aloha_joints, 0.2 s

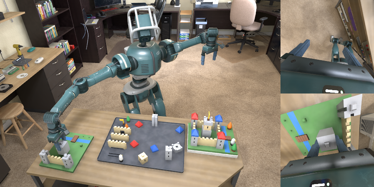R joints 71 84 -73 37 -89 87 -90, 290 -770 92, 1 0 -100, 68 -73 1, 49. L joints 121 71 -88 110 -69 115 -135, 358 342 315, 0 0 -100, 0 -100 0, 110. Torso joints 412. Base. Camera 1262 -794 1006, -71 42 -57, 54 84 -5
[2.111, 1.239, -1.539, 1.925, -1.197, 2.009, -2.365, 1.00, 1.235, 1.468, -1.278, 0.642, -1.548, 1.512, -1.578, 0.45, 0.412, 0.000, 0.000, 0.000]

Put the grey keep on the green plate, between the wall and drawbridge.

[2.111, 1.239, -1.539, 1.925, -1.197, 2.009, -2.365, 1.00, 1.217, 1.468, -1.283, 0.641, -1.528, 1.499, -1.581, 0.35, 0.412, 0.000, 0.000, 0.000]
